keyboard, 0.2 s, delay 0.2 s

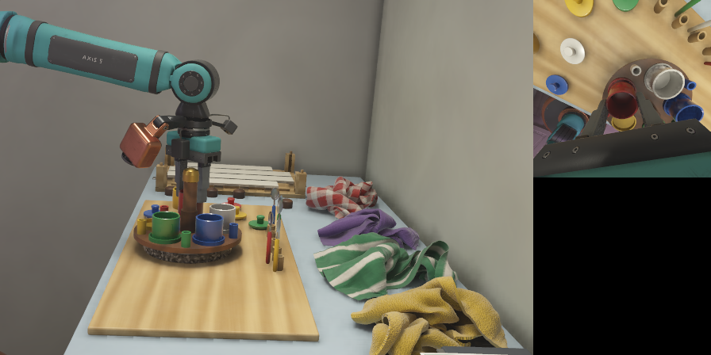R -130 322 1245, 0 100 0, 77 0 -64, 49. Camera 428, 1 22 98, 100 -7 0

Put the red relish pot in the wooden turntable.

> f6 x10
